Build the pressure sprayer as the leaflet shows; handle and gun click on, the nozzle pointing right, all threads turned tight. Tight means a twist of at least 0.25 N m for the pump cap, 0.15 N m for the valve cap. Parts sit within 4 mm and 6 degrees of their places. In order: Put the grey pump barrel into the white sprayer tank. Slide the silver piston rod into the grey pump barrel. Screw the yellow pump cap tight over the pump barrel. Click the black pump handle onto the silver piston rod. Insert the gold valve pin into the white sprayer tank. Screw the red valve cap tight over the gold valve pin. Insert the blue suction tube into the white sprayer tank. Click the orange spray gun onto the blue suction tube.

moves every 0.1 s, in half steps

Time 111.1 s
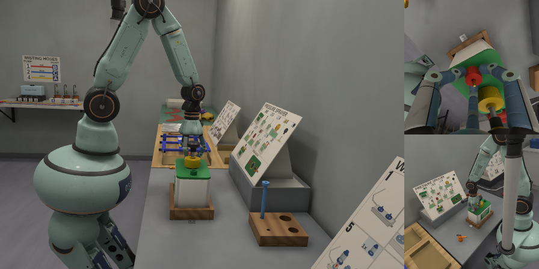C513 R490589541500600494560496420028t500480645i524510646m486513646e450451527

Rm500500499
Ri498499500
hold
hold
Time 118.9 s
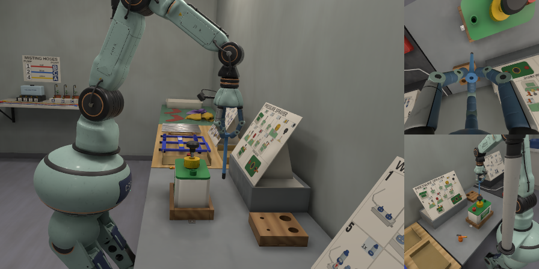C513 R519553495501600501565499576018t500484646i514508646m484509646e445448513

R431468518500464503500
R434470518498464501500
R435470520500464500500
R436472517501466502500
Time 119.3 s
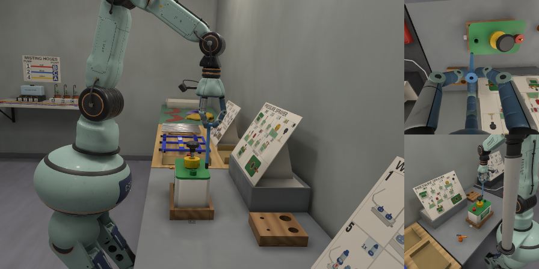C513 R505546500501600500542499591018t500484646i514508646m484509646e428444517

R443482514501470502500
R457494512501476502500
R476508508500486503500
R492516503
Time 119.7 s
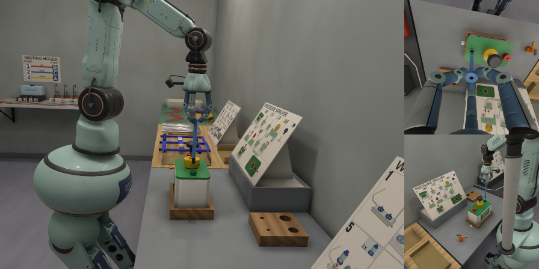C513 R495544502500600501525499597018t500484646i514508646m484509646e419443519

R500512500
R500504500
hold
hold
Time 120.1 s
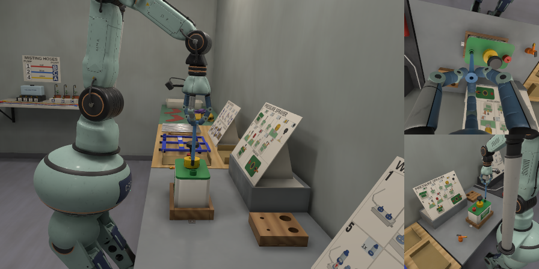C513 R495546502499600501525500597018t500484646i514508646m484509646e420443519

hold
hold
hold
R501510502499500498500
R504520502
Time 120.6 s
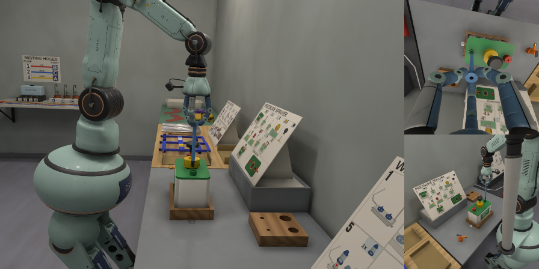C513 R495547502500600500525500597018t500484646i514508646m484509646e420443519

R504524502
R503526500
R500532500t500510495i488494494m512492493
R500538500
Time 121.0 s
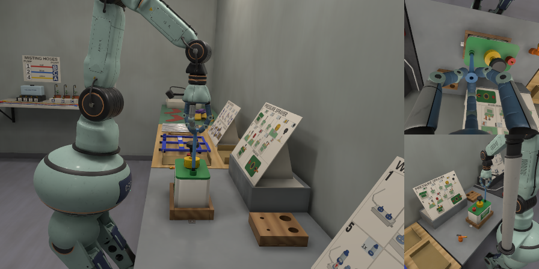C513 R495554503500600500525500597018t500484646i514508646m484509646e424443518

R500552500
R500568500
R500576500500500497500
R501580502
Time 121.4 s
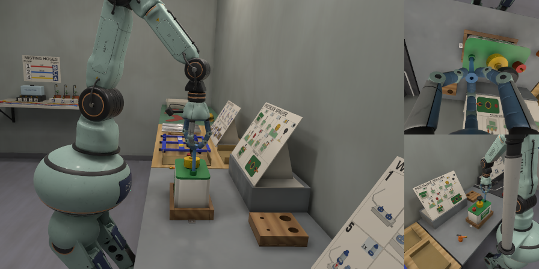C513 R495567503500600500525500597018t500484646i514508646m483509646e433445516

R500578500
R500576500
R500562500
R501548502
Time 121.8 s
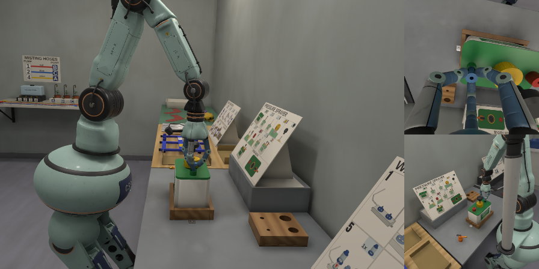C513 R495584503501600500525500597018t500484646i514508646m484509646e446449514

R500534500
R500522500
R500510500
hold
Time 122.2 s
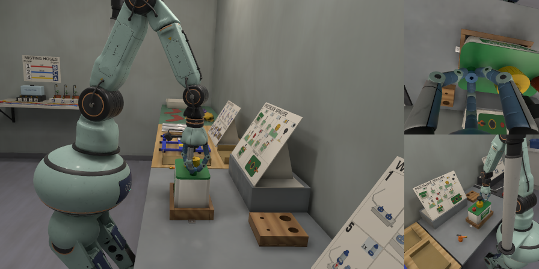C513 R495587503501600500525500597018t500484646i514508646m484509646e450451513

hold
Rt500505498i494496497m507496497
Rt500499500i499500500m501500500
Rt500498500i502501500m498501500
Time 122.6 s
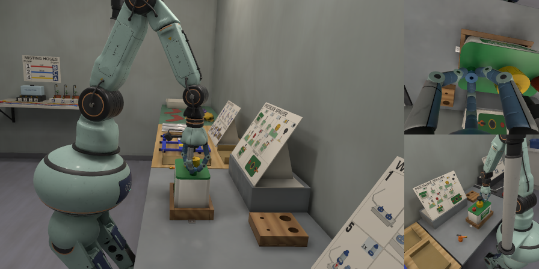C513 R495587503501600500525500597020t500483646i515508646m483509646e450451513

Rt500496500i503502500m496502500
Rt500493500i508505500m493504500
Rt500492500i508505500
Ri506504500m497502500
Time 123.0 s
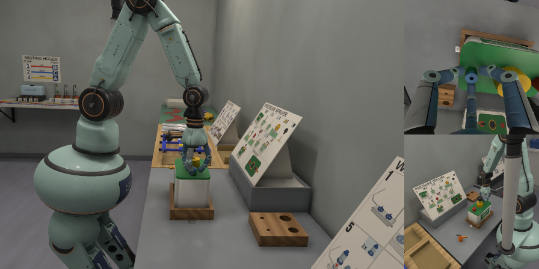C513 R495588503501600500525500597035t500475646i522513646m477513646e450451513

Rt500498500i502501500
Rm501500500
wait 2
R500490500t500487500i511506500m489507500
R500476500
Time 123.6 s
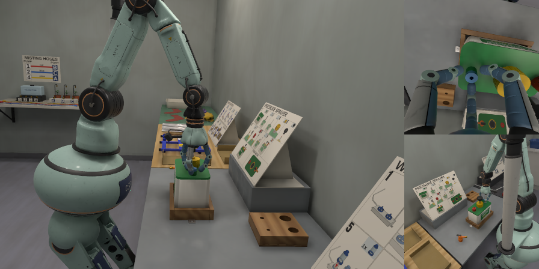C513 R495588503501600500525500597036t500474646i523513646m477513646e449450513

R500454500
R500432503t500496500
R497414512
R494406529
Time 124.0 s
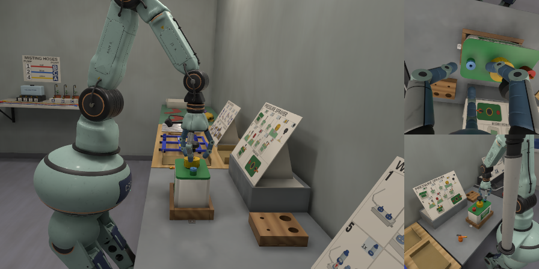C513 R495576503501600500525500597061t500461646i533519646m467520646e437446516

R488420555500502503500
R484442583501504502500
R483474602
R481498606501504502500
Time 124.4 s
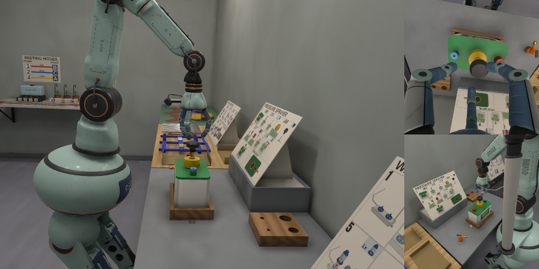C513 R493560517501600500527500596062t500461646i534519646m466520646e423443518

R480512609501504502500
R481518610503504500500
R480520611503504500500
R480520611503504500500
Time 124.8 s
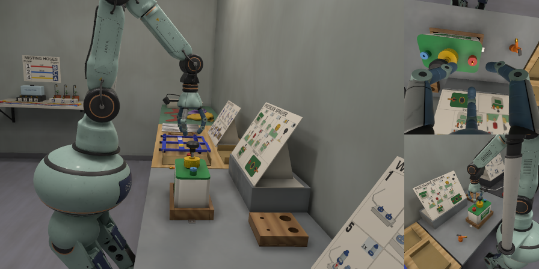C513 R488563543501600499530501595062t500461646i534519646m466520646e426444518

R481520613504504502500
R478520613504504502500
R480520611503504500500
R479524610503504500500
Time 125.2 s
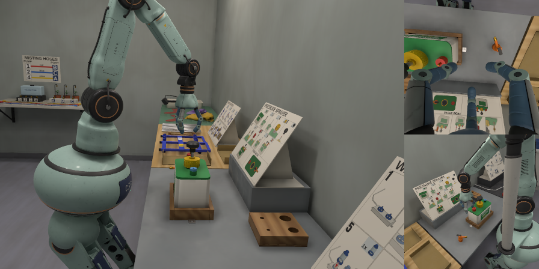C513 R484567567501600499533501594062t500461646i534519646m466520646e435446525

R481536606504504502500
R481552600504504502500
R486572582503504500500
R489590563
